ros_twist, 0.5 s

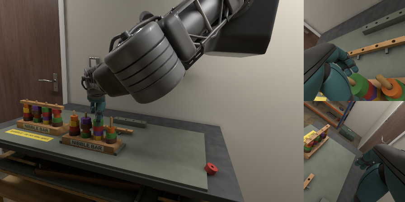R 483 -147 403, 0 0 -100, 100 0 0, 96, tips 15 -12 123, 21 106 124, 4 106 125, -13 107 122. L 475 124 135, 6 1 -100, -50 87 -2, 53, tips 15 -13 124, 24 -80 125, 6 -81 125, -10 -41 64. Base. Camera 94 735 400, 24 -94 -23, -96 -26 7

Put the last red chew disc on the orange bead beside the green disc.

right_twist: {linear: {x: 0.000, y: 0.000, z: 0.000}, angular: {x: 0.00, y: 0.00, z: 0.00}}
right_gripper: {position: 0.096}
right_thumb: {thumb_x: 0.000, thumb_y: 0.000, thumb_z: 0.000}
right_index: {index_x: 0.000, index_y: 0.000, index_z: 0.000}
right_middle: {middle_x: 0.000, middle_y: 0.000, middle_z: 0.000}
right_ring: {ring_x: 0.000, ring_y: 0.000, ring_z: 0.000}
left_twist: {linear: {x: -0.157, y: -0.002, z: 0.027}, angular: {x: -0.01, y: -0.11, z: 0.00}}
left_gripper: {position: 0.053}
left_thumb: {thumb_x: 0.000, thumb_y: 0.000, thumb_z: 0.000}
left_index: {index_x: 0.000, index_y: 0.000, index_z: 0.000}
left_middle: {middle_x: 0.000, middle_y: 0.000, middle_z: 0.000}
left_ring: {ring_x: 0.000, ring_y: 0.001, ring_z: 0.002}
cmd_vel: {linear: {x: 0.000, y: 0.000}, angular: {z: 0.000}}
